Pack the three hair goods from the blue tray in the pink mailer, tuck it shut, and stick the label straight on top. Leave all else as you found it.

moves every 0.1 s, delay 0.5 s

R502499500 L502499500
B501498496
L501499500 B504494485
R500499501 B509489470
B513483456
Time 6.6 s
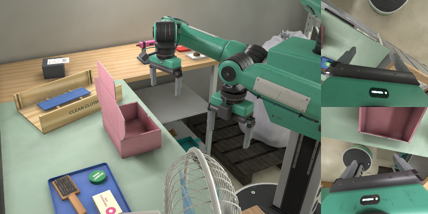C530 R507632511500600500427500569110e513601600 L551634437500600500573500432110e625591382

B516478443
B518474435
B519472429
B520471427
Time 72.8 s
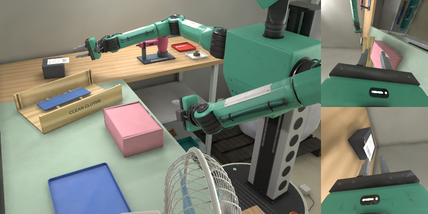C530 R382653658403524502476403501030e524621686 L514637487458534584515594470037e612572412

R495500500
hold
R501498500
R501498500501500500470
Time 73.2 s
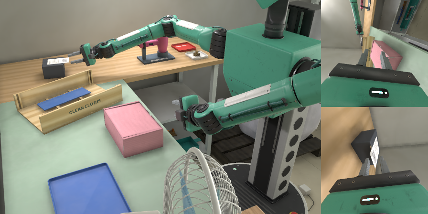C530 R375660656403524501476403501030e515620681 L514637487458534584515594470037e612572412

hold
hold
hold
hold
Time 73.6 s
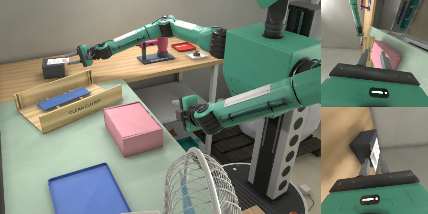C530 R371661656403524501476403501030e512620678 L514637487458534584515594470037e612572412

hold
R501494499499500500500 L497499501501495498500
R500487499 L491498502503489495500
R499477499 L485497503506482492500
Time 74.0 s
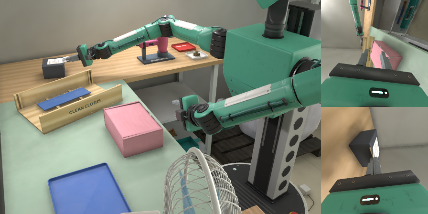C530 R371660656403524501476403500000e512620678 L514637487458534584515594470037e612572412

R499472498 L482497503509478489500
R503469494 L480497503510476488500
R507470488 L479498503510475488500
R514472476 L479498504510475487500
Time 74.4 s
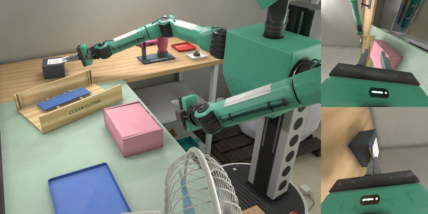C530 R371659656403524501476403500000e512620678 L513637488455534583519594472037e612572412

R522475465 L481498503510475487500
R526479459 L482498502510476487500
R528484456 L482497498511475487500e480552496
R528488455 L481497500511476487500
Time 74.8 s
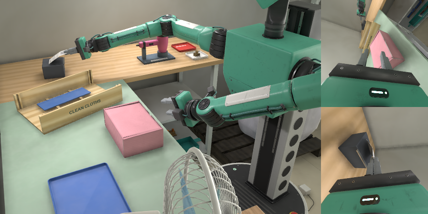C530 R371648654403524501476403500000e514620679 L504636489436533569540592493037e612576410

R528490455499499501500 L481498502511476486500
R528491455 L482499502511476485500
R529492453500498501500 L483499502510476485500e467495518
R530493453500498501500 L484499502510477485500e468489520
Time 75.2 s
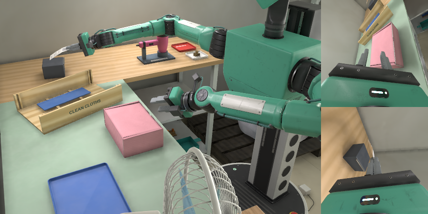C530 R380639639403524501476403500000e517620682 L496636490422539549554580524037e608599403

R529495454500498501500 L485498502510478485500e469487522
R530496453500498501500 L486499502510477484500
R530498454499498501500 L486500502510477483500
R530499454499498501500 L487500503509478483500
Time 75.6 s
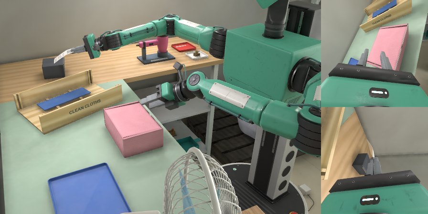C530 R392635620403524500476403500000e517620682 L487636491418550527556561556037e596607406

R531500454500498501500e480491483 L487500503509478483500e483494515
R531499454500498501500 L488499503509478483500e472490530
R531498455 L488499504508478482500
R532502455500498501500 L488499506508478482500
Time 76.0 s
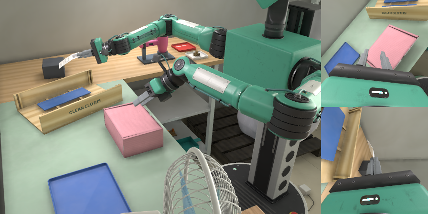C530 R404634600403523497477403499000e513619679 L480636492426566509544539581037e583602415

R531502456500498501500 L489500505508478483500
R532501456500498501500e473490466 L490499505507478483500
R533501456500498501500e473489462 L490499506507478483500
R533502456499498501500e473491459 L490500508507478483500
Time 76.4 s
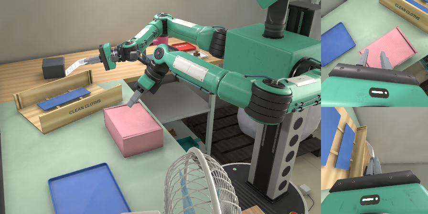C530 R417634581402521494479402499000e506616673 L474636493444583498522517596037e572597427

R533503457e474494458 L491501509506479483500
R534502458500498501500e476494454 L493500509505481485500
R535503459500498501500e478496451 L496501507504484488500
R537502458500498501500e479497448 L498499504503490493500
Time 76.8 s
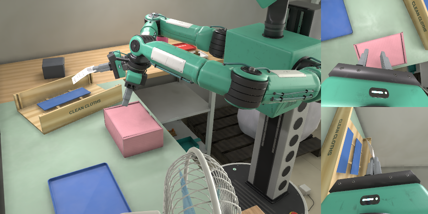C530 R431636562402520492480402498000e495612661 L469636496470595494492503600037e561595441

R538503459500498501500e482500446 L500500501501496497500
R539502460500498501500e486501442
R539502462e488502444
R535502468500499500500e492503451
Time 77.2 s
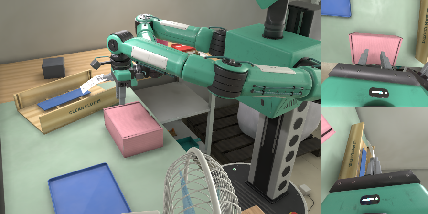C530 R445637544402519489482402498000e484609643 L465637500495600498463500593037e551596459

R531502473500498500500e497500456
R530501475499498501500e503469451 L502499501
R535500474499498501500e515434436
R538498474e525429431
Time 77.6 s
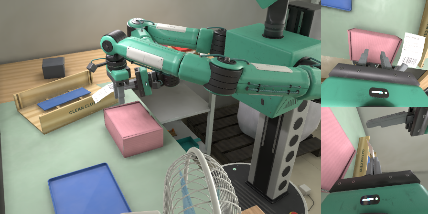C530 R460639527402517487483401498000e476608619 L464637501500600500457500590037e549597465

R532498481501499500500e525451447
R520500490e516475470
R509500497e508490486
R503500499e502498496
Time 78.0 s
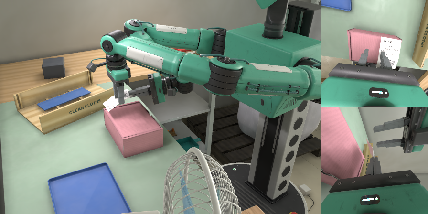C530 R473640515403516484484401498000e474604598 L464637501500600499457500590037e549597465

hold
hold
hold
hold
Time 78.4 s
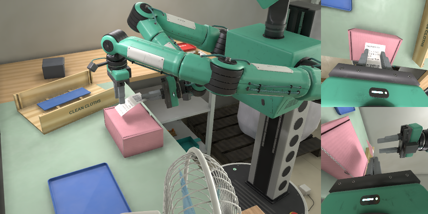C530 R485640508403515483485401497000e484582575 L464637501500600500457500590037e549597465

hold
hold
hold
L502498499
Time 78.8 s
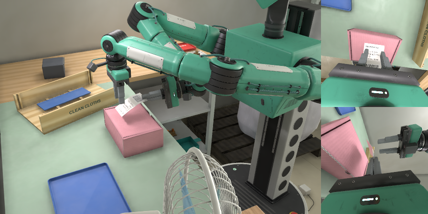C530 R485640508403516483485401497000e484581574 L464637501500600500457500590037e549597465

R502500500
L503499499
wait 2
R501505500 L501508500
R500512499e500506493 L500518500
R500518499e501508489 L499528499
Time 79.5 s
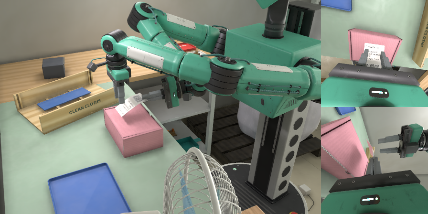C530 R485640508403516483484401497000e484581574 L464637501500600500457500590037e549597465

R500520498e500510488 L500532498500499500500
R500518499500501500500e499511490 L500534498
R500513499e499509493 L500530499
R502508500e500506495 L501523500
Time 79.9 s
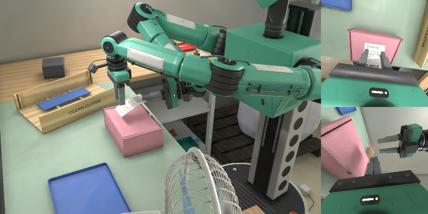C530 R485642509403516483484401497000e484582573 L464639501500600500457500590037e549597464

R502503500 L502515500
L502508500
L501505499
hold
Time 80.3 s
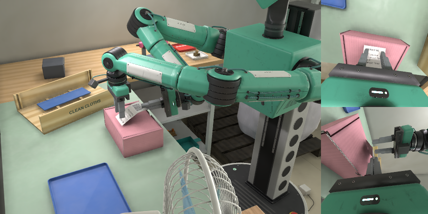C530 R484650508402516484485401497000e484585569 L463653500500600500456500590037e548605463

hold
hold
hold
hold
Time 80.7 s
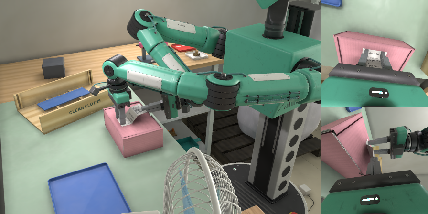C530 R484652508403516484484401497000e484587567 L463659500500600499456501590037e548608462

R501499500500500500500
hold
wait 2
R501499500500500500500
hold
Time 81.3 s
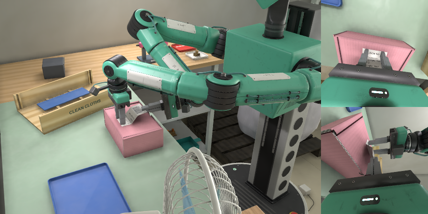C530 R484652508403516484484401497000e484587567 L463659500500600499456501590037e548608462

hold
hold
R501499500500500500510
hold
hold
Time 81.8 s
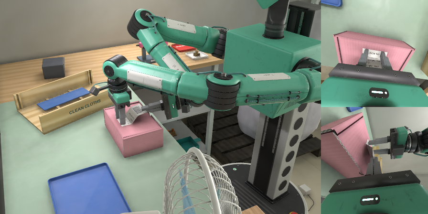C530 R484652508403517484484401496000e484587568 L463659500500600499456501590037e548608462

hold
R502500501499500500504
R510499504499500501500e508490489
R518498507499500501500e518478478
R526499510e524472471
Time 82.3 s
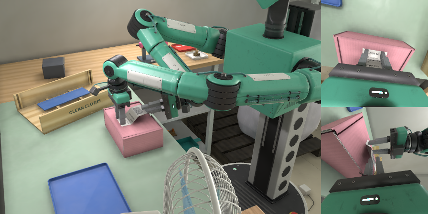C530 R484652508403517484484401496010e484587568 L463659500500600499456500590037e548609462

R527505512500500498500e526476470
R518518511501500494500e520484477 L501502500
R507528508502500490500e506497491
R499526505502500491500e496506501
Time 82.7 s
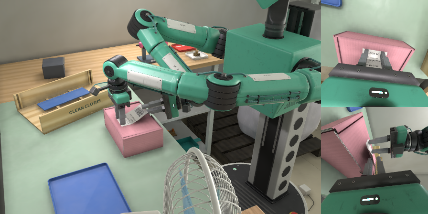C530 R485652509403516484484401497014e485585566 L463659500500600500456500590037e548609462

R496518502501499493500 L503502501
R495509499 L511502504
R497502498 L520503509
L526503512
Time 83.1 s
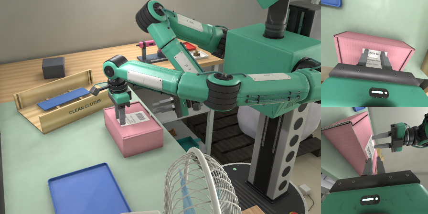C530 R495655513403519484481402497014e495575554 L463659500499600500456500590037e548609462

R498500499 L526503512
L526503512
L526503513501501498500
R499499499 L525503513
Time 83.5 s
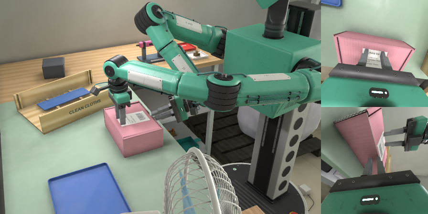C530 R493663515406529483471404495014e493578555 L464659501499600499456500590037e549608460

L523503511
L518503509
L512502505
L507502503
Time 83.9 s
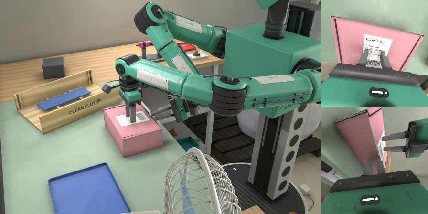C530 R493664514406529483471404495014e493578556 L474659505498600499456500590037e552608453

L504502502
hold
hold
hold
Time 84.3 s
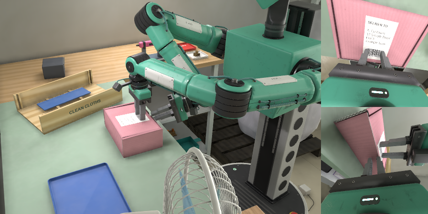C530 R493664514406529483471404495014e493578556 L482660509498600499457500590037e554607450

R505497502 L500494500
R510493504500500500508 L499484499500500500503
R516487505e506493497 L499472495500500500503
R521483504500500500516e515483491 L501466489500500500509
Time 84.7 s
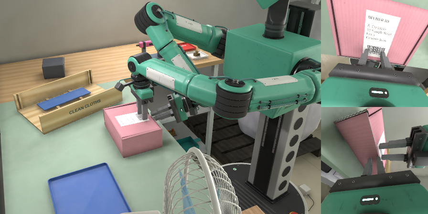C530 R493663514406529483471404495014e493578556 L483660510499600500457500590037e554607449

R524479501e526471486 L503465480
R524477498501500500511e534464485 L506467473500500500508
R521478497e534466489 L507471473
R517482498500500500503e530472493 L506476477500500500503
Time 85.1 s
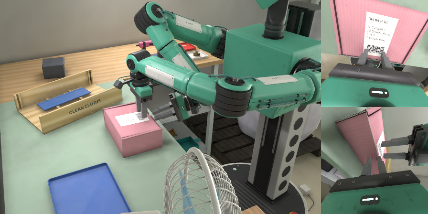C530 R495662515406529483471404495022e493577556 L483656509500600500457500590040e554606450

R512487499e519483497 L504484484
R507492500 L503490490
R503496500 L501495496
hold
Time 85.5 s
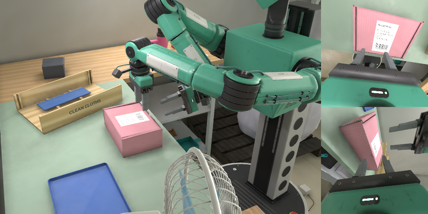C530 R505653516406529483471404495046e503566551 L484642501500600500457500590057e557599446

hold
hold
hold
R501500501
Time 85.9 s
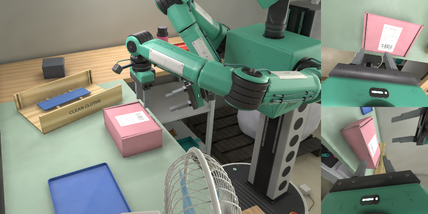C530 R509648515406529483471404495049e512557549 L486636494500600500457500590060e560596442

L501500501
hold
hold
hold
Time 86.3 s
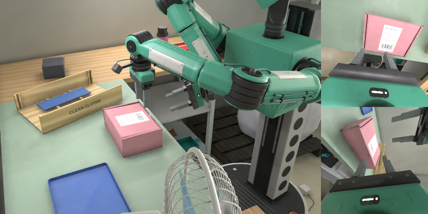C530 R509648515406529483471404495049e512557549 L485635494500600500457500590060e561595442

hold
hold
hold
hold
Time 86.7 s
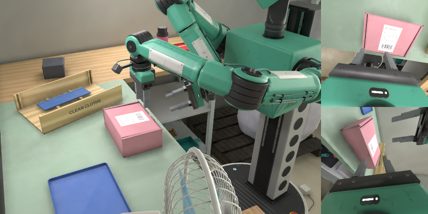C530 R509649515406529483471404495049e512557549 L485636494500600500457500590060e561595442

done
